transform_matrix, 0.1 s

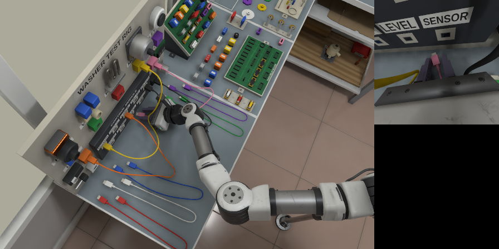R 935 159 16, 73 37 -58, 45 -89 0, 27. Camera 544 465 1095, 21 -34 -92, -72 -69 9
matrix: 0.518 0.447 0.729 0.935 0.258 -0.894 0.365 0.159 0.816 -0.001 -0.579 0.016; gripper: 0.027

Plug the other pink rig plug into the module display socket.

matrix: 0.520 0.446 0.729 0.935 0.257 -0.895 0.364 0.159 0.814 -0.002 -0.580 0.016; gripper: 0.002
